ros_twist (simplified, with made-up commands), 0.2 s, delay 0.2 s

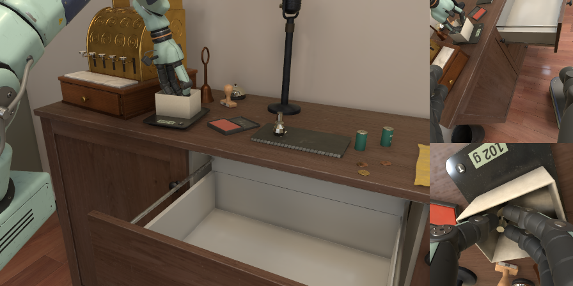R 729 -379 321, 3 -26 -96, 70 69 -16, 5, tips 0 -15 177, 15 11 178, -15 15 178. L 422 77 539, 21 -73 -65, -95 -1 -30, 152, tips 0 92 177, 15 -91 178, -15 -91 178. Camera -372 -611 645, 91 11 -39, 12 -99 0

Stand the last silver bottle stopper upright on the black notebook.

right_twist: {linear: {x: 0.000, y: 0.000, z: 0.000}, angular: {x: 0.00, y: 0.00, z: 0.00}}
right_gripper: {position: 0.000}
right_thumb: {thumb_x: 0.000, thumb_y: 0.017, thumb_z: -0.008}
right_index: {index_x: 0.000, index_y: 0.000, index_z: 0.000}
right_middle: {middle_x: 0.000, middle_y: -0.010, middle_z: -0.002}
left_twist: {linear: {x: 0.000, y: 0.000, z: 0.000}, angular: {x: 0.00, y: 0.00, z: 0.00}}
left_gripper: {position: 0.152}
left_thumb: {thumb_x: 0.000, thumb_y: 0.000, thumb_z: 0.000}
left_index: {index_x: 0.000, index_y: 0.000, index_z: 0.000}
left_middle: {middle_x: 0.000, middle_y: 0.000, middle_z: 0.000}
